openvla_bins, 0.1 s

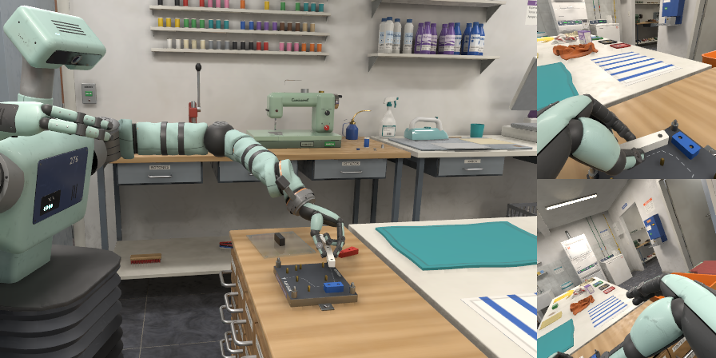R -248 -67 652, 64 15 75, 75 6 -66, 81, tips 13 -10 103, 18 89 104, 3 90 105. L 123 147 965, -1 87 -49, -100 -1 -1, 3, tips 13 -28 104, 13 -50 105, 5 -37 61. Base. Camera 411, 2 -98 -22

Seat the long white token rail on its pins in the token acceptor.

128 128 128 128 128 128 255 128 128 128 128 128 128 128 128 128 127 130 128 128 128 128 0 128 128 128 128 128 128 128 128 128 128 128 128
